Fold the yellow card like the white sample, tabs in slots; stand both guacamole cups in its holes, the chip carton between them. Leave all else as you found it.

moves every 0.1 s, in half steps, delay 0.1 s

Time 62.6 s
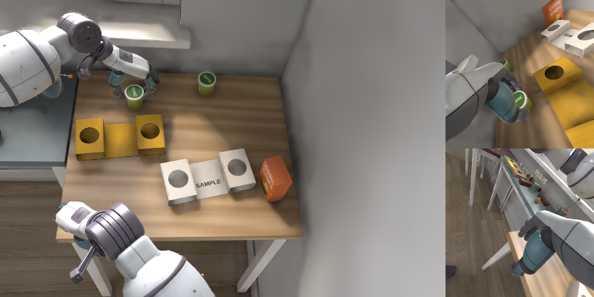C559 R448748332500600500423500564074t522511653i530605654m506606654e547723241 L466746440500600500402500480048t522476653i530409654m506407654e363691357

Li500506499
Lt501491499
L498500501
hold
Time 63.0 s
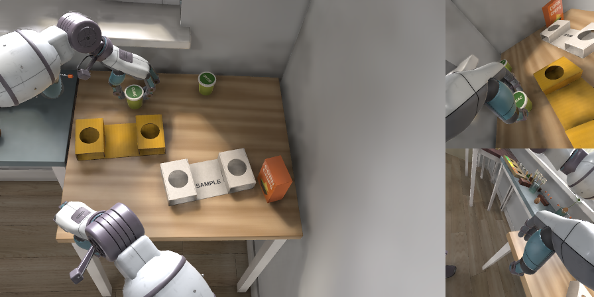C559 R448748332500600500423500564074t522511653i530605654m506606654e547723241 L466746440500600500402500480047t521477653i530410654m506408654e363691357

hold
hold
L499478498
L499456498e486482510
L497442497
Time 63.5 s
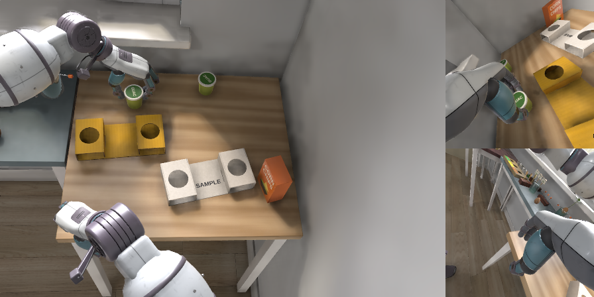C559 R448748332500600500423500564074t522511653i530605654m506606654e547723241 L466746440500600500402500480047t522477653i530410654m506408654e363690357

L493448490
L478454469
L464456450
L449470434
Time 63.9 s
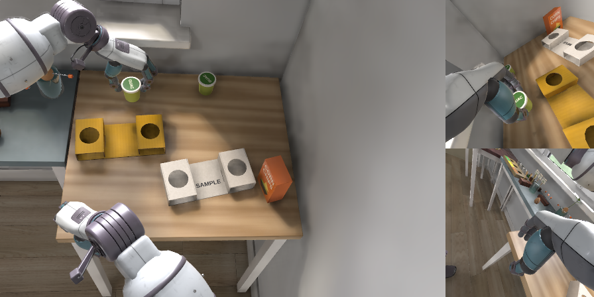C559 R448748332500600500423500564074t522511653i530605654m506606654e547723241 L464735437500600500402500480047t522477653i530410654m506408654e357687358

L444484425
L438496418
L437498416
L442500424
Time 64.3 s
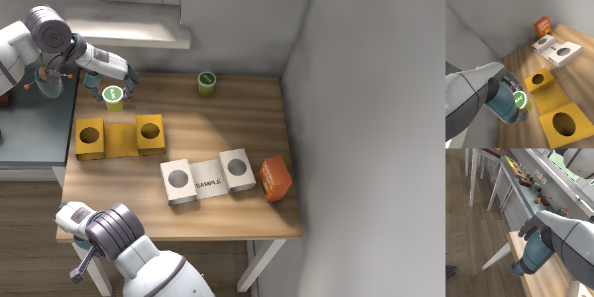C559 R448748332500600500423500564074t522511653i530605654m506606654e547723241 L453730423500600501402500480047t522477653i530410654m506408654e341687350

L450504431
L457510440
L464514450
L477510471
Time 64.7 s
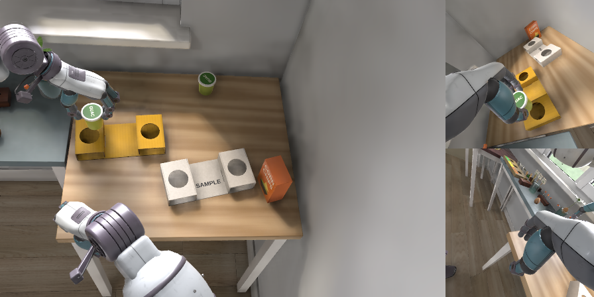C559 R448748332500600500423500564074t522511653i530605654m506606654e547723241 L443731408500600500402500480047t522477653i530410654m506408654e326686340

hold
hold
hold
hold
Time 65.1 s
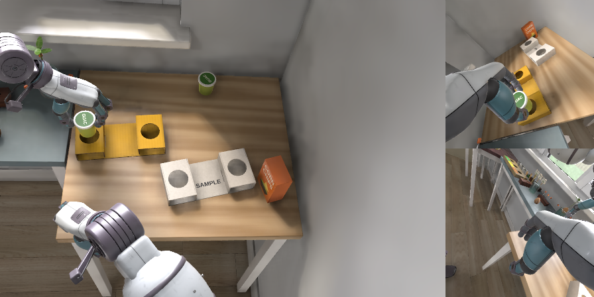C559 R448748332500600500423500564074t522511653i530605654m506606654e547723241 L440733404500600500402500480047t522477653i530410654m506408654e322685337

L504504493
L506510486
L504520486
L502524493
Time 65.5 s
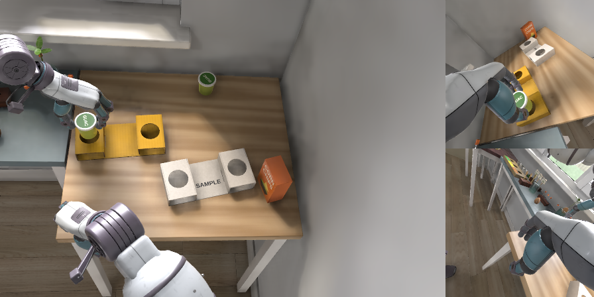C559 R448748332500600500423500564074t522511653i530605654m506606654e547723241 L441734403500600500402500480047t522477653i530410654m506408654e322686336

L501536498
L500542500
L500540500
L499532498
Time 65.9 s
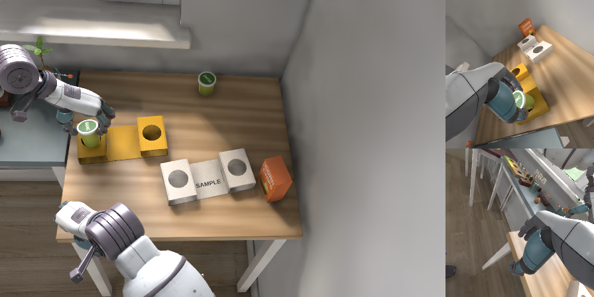C559 R448748332500600500423500564074t522511653i530605654m506606654e547723241 L441742402500600500402500480046t522476653i530411654m506408654e323689335

L500516500
L500510500
L500506500
hold
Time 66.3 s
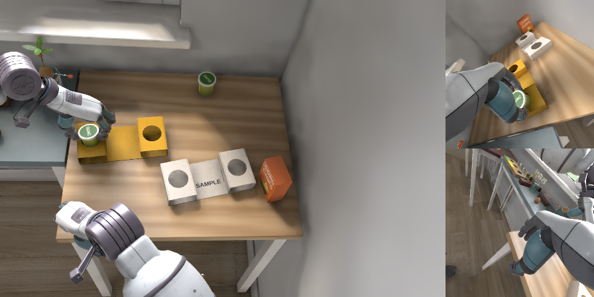C559 R448748332500600500423500564074t522511653i530605654m506606654e547723241 L441745402500600500402500480046t522476653i530411654m506408654e324690334

hold
hold
L500502500
L500504500
hold
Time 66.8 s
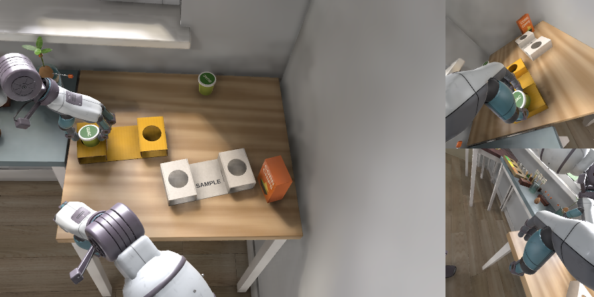C559 R448748332500600500423500564074t522511653i530605654m506606654e547723241 L441746402500600500402500480046t522476653i530411654m506408654e324690334

hold
L500504500t500495500i500502500m500502500
Lt500501500i500501500m500500501
Li500499500m500499500
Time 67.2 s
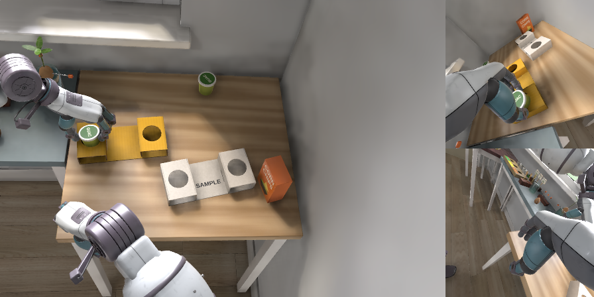C559 R448748332500600500423500564074t522511653i530605654m506606654e547723241 L441746402500600500402500480046t522476653i530410654m506408654e324690334

Lt500501500
Lt500501500i500499500m500498500
Lt500502500i500499500m500498500
Lt500504500i500496500m500496500
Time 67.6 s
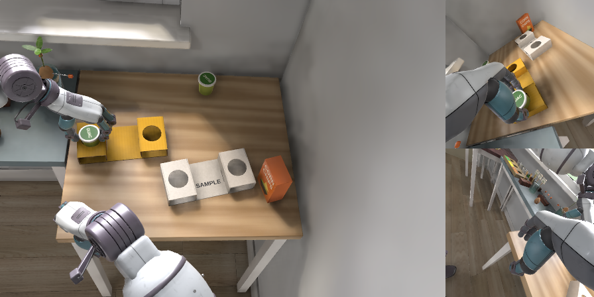C559 R448748332500600500423500564074t522511653i530605654m506606654e547723241 L441746402500600500402500480049t522477653i530409654m506407654e324690334

Li500495500
hold
hold
hold
hold
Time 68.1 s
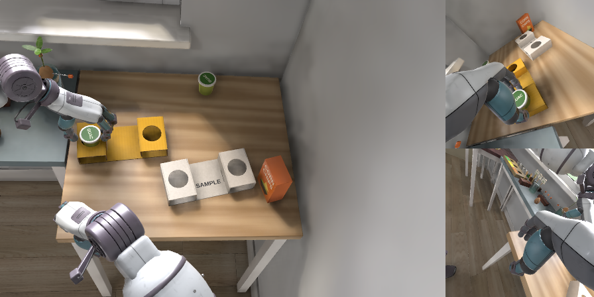C559 R448748332500600500423500564074t522511653i530605654m506606654e547723241 L441746402500600500402500480057t522481653i530404654m505403654e324690334

L500478500t500503500i500497500m500497500
L500458500t500501500i499499500m500499500
L501450502t500504500i499496500m500496500e491478513
L505462503t500505500i500495500m500495500
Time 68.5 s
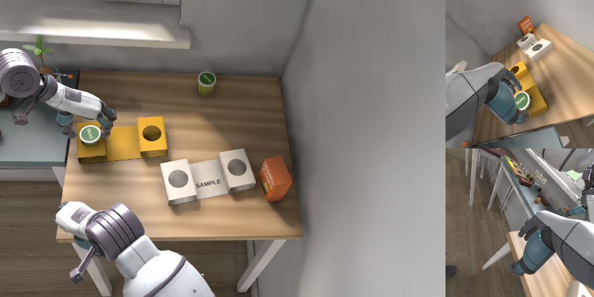C559 R448748332500600500423500564074t522511653i530605654m506606654e547723241 L441741402500600500402500480060t522482653i530402654m505402654e323689335

L524472518502500501500
L550480533504500501500
L576484552506500500500
L590486563507500502500
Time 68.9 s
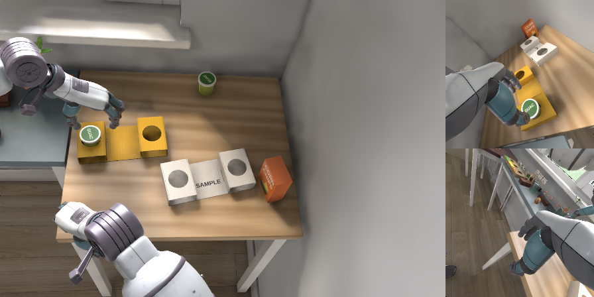C559 R448748332500600500423500564074t522511653i530605654m506606654e547723241 L447735407500600502402500480069t522487653i530397654m505397654e327688339

L589492561507500502500
L584496556509500502500
L576498552509500502500
L576500552509500502500
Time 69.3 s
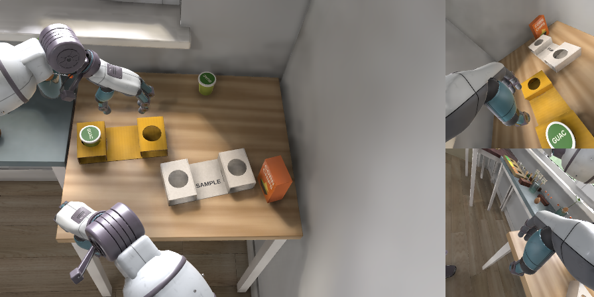C559 R448748332500600500423500564074t522511653i530605654m506606654e547723241 L465734419498600506402500480070t522487653i530397654m505397654e345691349

L574500553509500502500
L576502552508500500500
L576500552508500500500
L576502550509500502500
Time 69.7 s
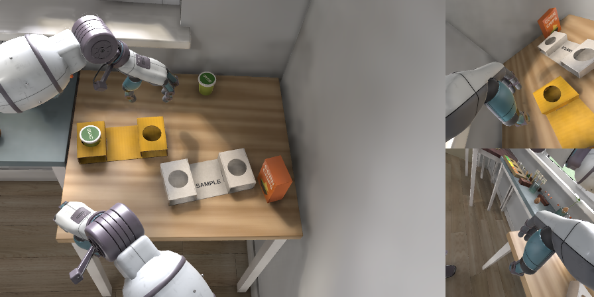C559 R448748332500600500423500564074t522511653i530605654m506606654e547723241 L480734430498599511402500481070t522487653i530397654m505397654e362691356

L574500551509500502500
L574500551509500502500
L574500553509500502500
L576502552509500502500
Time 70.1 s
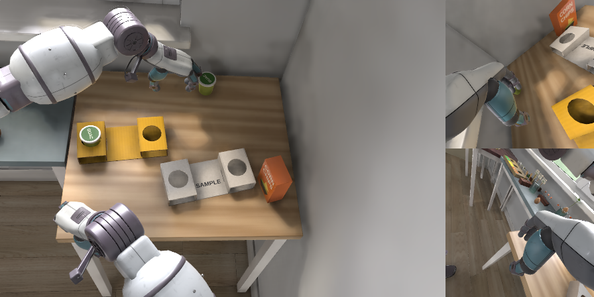C559 R448748332500600500423500564074t522511653i530605654m506606654e547723241 L496734441496599516402499481070t522487653i530397654m505397654e380688362

L576504552508500500500
L574504553510500499500
L574504551511500501500
L569504548509500502500
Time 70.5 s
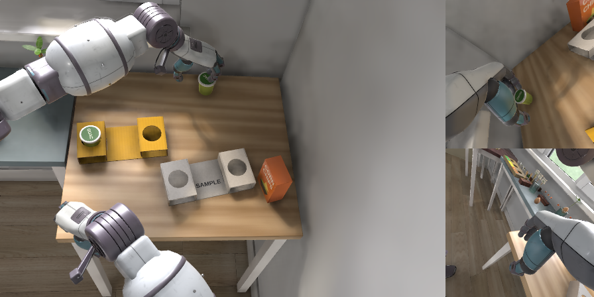C559 R448748332500600500423500564074t522511653i530605654m506606654e547723241 L511734452496598520402500481070t522487653i530397654m505397654e399683366

L545504530
L516504512
hold
L496500501
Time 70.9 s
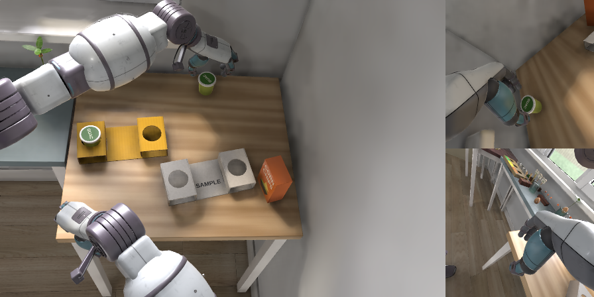C559 R449748332500600500423500564074t522511653i530605654m506606654e547723241 L519735457495597523402499481070t522487653i530397654m505397654e412678367

L499502502t500498500i500502500m500501500
L501518502t500495500
L501532502t500492500i500504500m500502500
L501540502t499500500i500501500
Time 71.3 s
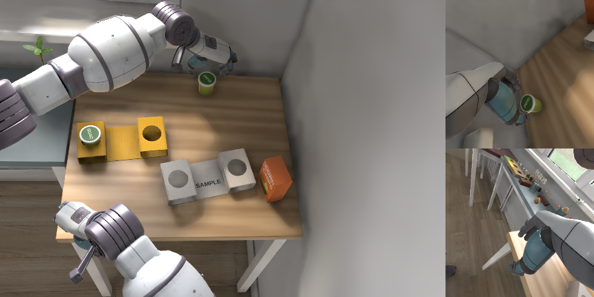C559 R448748332500600500423500564074t522511653i530605654m506606654e547723241 L519737458495597523402500481065t522484653i530399654m505398654e413678367

L499536502t499500500i500501500
L498534501t500498500i500504500m500504500
L499530498t500493500i500508500m500507500
L502518499t500490500i500510500m500510500
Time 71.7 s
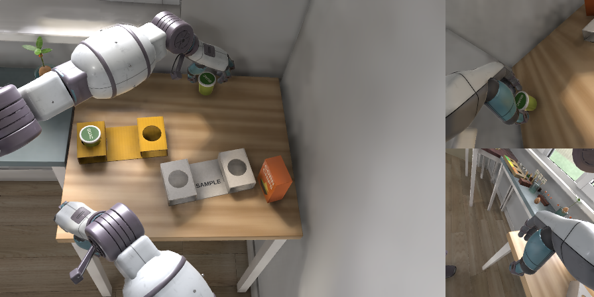C559 R448748332500600500423500564074t522511653i530605654m506606654e547723241 L518745458495597523402500481059t521481653i530403654m505401654e415679365

Lt500496500i500505500m500505500
Lt500502500i500499500m500505500
Lt500499500i500501500m501500500
Lt501494499i500504499
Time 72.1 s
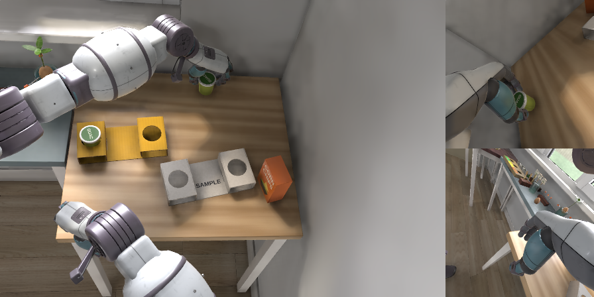C559 R448748332500600500423500564074t522511653i530605654m506606654e547723241 L519746458495597523402500481050t521478653i530407655m505408654e416680365

Lt501489498i500507499m500501499
Li500506499
Li499507499m500504499
L500496500t500492499
L500476500
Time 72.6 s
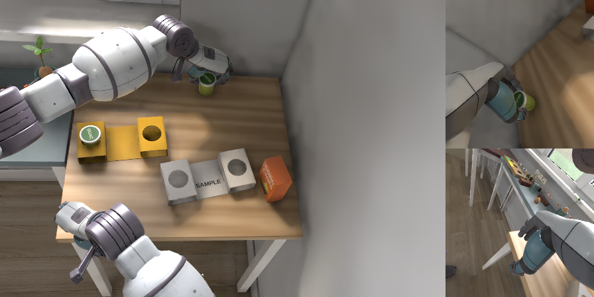C559 R448748332500600500423500564074t522511653i530605654m506606654e547723241 L519746458495597523402500481047t522476653i530409654m506407654e416680365

L498454499e477488513
L496440495
L487444485
L472454462
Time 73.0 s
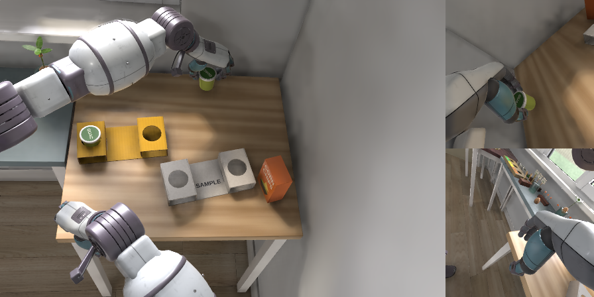C559 R448748332500600500423500564074t522511653i530605654m506606654e547723241 L518737457495597524402500481047t521476653i530409654m506408654e410678367

L454460443
L441476428
L437488421
L432498414
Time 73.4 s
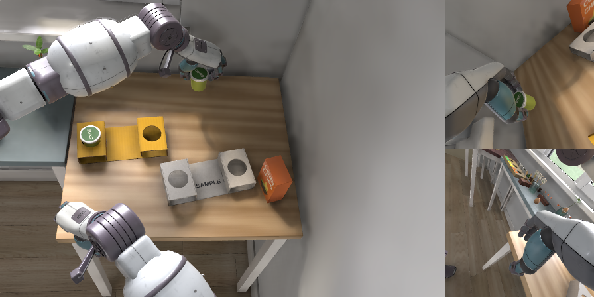C559 R448748332500600500423500564074t522511653i530605654m506606654e547723241 L510731447495597524402500481047t521476653i530409654m506408654e396683366

L429500411
L429498409
L429498411e402520467
L436502419e413514468
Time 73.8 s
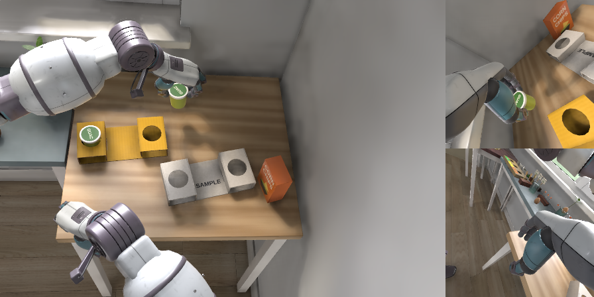C559 R448748332500600500423500564074t522511653i530605654m506606654e547723241 L496730429495597524402500481047t521476653i530410654m506408654e375691359

L443506429
L452512437
L459514448
L474512468
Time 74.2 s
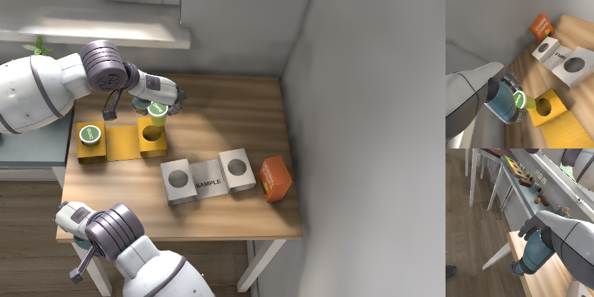C559 R448748332500600500423500564074t522511653i530605654m506606654e547723241 L483731413495597524402500481047t521476653i530410654m506408654e356695351

L490504486
hold
hold
hold
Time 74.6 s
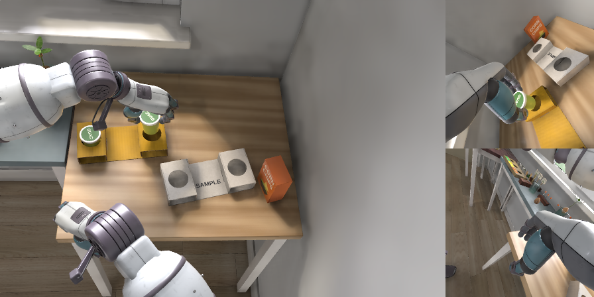C559 R448748332500600500423500564074t522511653i530605654m506606654e547723241 L481732410495597524402500481047t521476653i530410654m506408654e355695350

hold
L505504494
L509510487
L509518487
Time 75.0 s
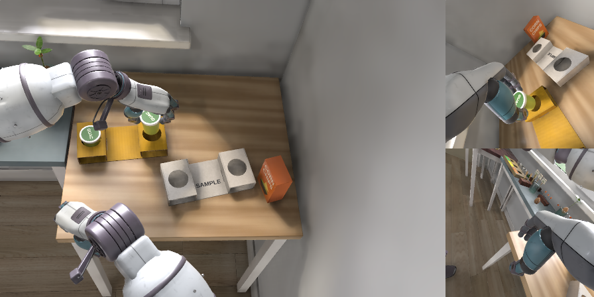C559 R448748332500600500423500564074t522511653i530605654m506606654e547723241 L481733410495597523402500481047t521476653i530410654m506408654e355695350

L504524493
L501536498
L499544498
L500542500
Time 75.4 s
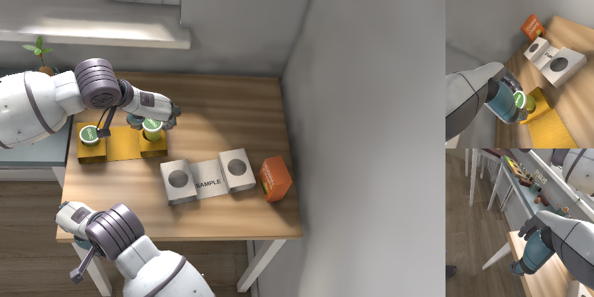C559 R448748332500600500423500564074t522511653i530605654m506606654e547723241 L482738408495597523402500481047t521476653i530410654m506408654e356697348

L500532500
L500522500t500491499i501505500
L499512498
L500504500
